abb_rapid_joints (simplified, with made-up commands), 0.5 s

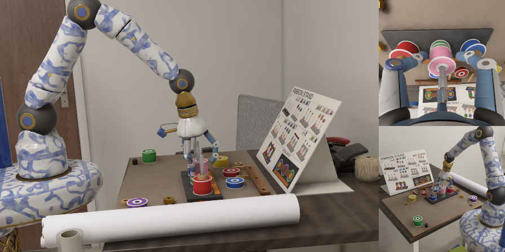R joints 31 25 13 111 -2 35 -62, 502 -137 89, 17 3 -99, 70 70 14, 64, tips 0 -41 146, 34 20 146, -35 20 146. Torso joints 529. Base. Camera 68 -1286 449, 33 92 -20, 94 -35 -5
MoveAbsJ [30.7,25.5,13.3,111.1,-2.1,35.5,-61.9], v10, fine, tool0;
g_MoveTo 64.4;
Set_thumb [0.0,-40.6,146.3];
Set_index [34.5,19.9,146.2];
Set_middle [-34.8,20.2,146.2];
Set_torso [529.0];
Set_base [0.0,0.0,0.0];

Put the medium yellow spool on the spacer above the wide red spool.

MoveAbsJ [30.8,19.8,14.3,106.9,-0.7,45.3,-61.6], v150, fine, tool0;
g_MoveTo 67.7;
Set_thumb [0.0,-42.6,146.3];
Set_index [37.0,21.2,146.2];
Set_middle [-37.0,21.3,146.1];
Set_base [0.1,0.1,0.0];
